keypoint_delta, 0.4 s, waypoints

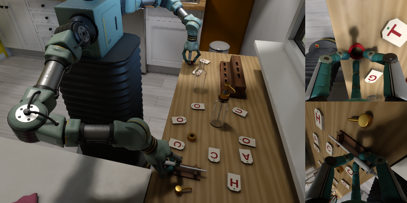R 73 663 438, 54 83 12, -81 48 34, 17, tips 0 -15 146, 15 8 147, -15 8 147. L 243 679 1219, 2 100 0, 97 -2 24, 27, tips 0 27 144, 17 -16 143, -12 -7 141. Base. Camera 701, 0 64 77, 100 0 0

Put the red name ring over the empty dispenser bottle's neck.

R501500500487507506512493496t500500500i491499497m509499497 L505480506523502507468500493t500510503i514497503m481489506 B500500500
